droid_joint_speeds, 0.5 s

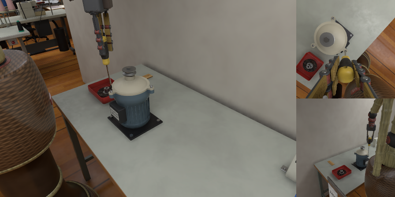R joints 15 -7 34 113 0 39 20, 428 -103 381, 0 0 -100, -57 -82 0, 31. Torso joints 384. Base. Camera 278 -806 623, 33 76 -55, 90 -43 -5

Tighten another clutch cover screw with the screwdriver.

[-0.01, 0.01, 0.00, 0.00, 0.00, 0.01, -2.14, 1.00, 0.000, 0.000, 0.000, 0.000]
